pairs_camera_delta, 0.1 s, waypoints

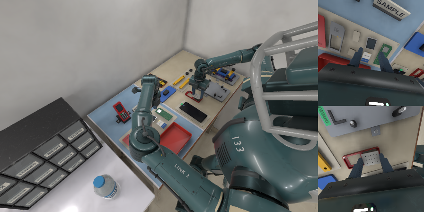R 250 -73 929, 11 70 71, 74 42 -52, 47. L -37 26 791, 2 63 78, 52 -67 53, 46. Base. Camera 715, 0 -63 -78

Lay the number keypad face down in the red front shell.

R: position x=+0 y=+1 z=+0 rotation rx=-0.1 ry=-0.2 rz=+0.1 grip=-3 | L: position x=-2 y=+24 z=+33 rotation rx=-0.6 ry=-0.6 rz=+0.4 | base forward=+0 left=+0 turn_left=+0.0
